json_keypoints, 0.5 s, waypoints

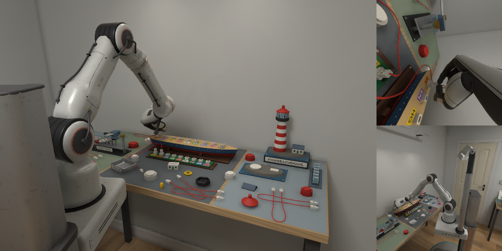R 786 -86 94, 70 -19 -69, 35 93 9, 0, tips 23 54 155, 26 78 158, 9 64 89, -15 61 80, -31 59 72. Base. Camera -574 -410 534, 95 11 -29, 11 -99 -2
{"arm": {"points": [701.9, -63.0, 176.7, 782.2, -94.9, 92.8, 789.1, -76.2, 94.7], "thumb": [22.9, 53.7, 154.5], "index": [26.1, 78.0, 157.9], "middle": [8.9, 64.4, 89.3], "ring": [-14.7, 61.1, 79.6], "little": [-31.1, 59.3, 72.3]}, "base": [0.0, 0.0, 0.000]}

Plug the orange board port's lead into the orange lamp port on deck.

{"arm": {"points": [701.2, -61.8, 162.7, 781.1, -93.9, 78.5, 788.0, -75.3, 80.3], "thumb": [27.3, 71.8, 144.7], "index": [30.0, 59.4, 146.3], "middle": [8.9, 63.8, 89.6], "ring": [-14.6, 60.9, 79.6], "little": [-29.9, 58.2, 73.8]}, "base": [-0.2, -0.6, 0.000]}
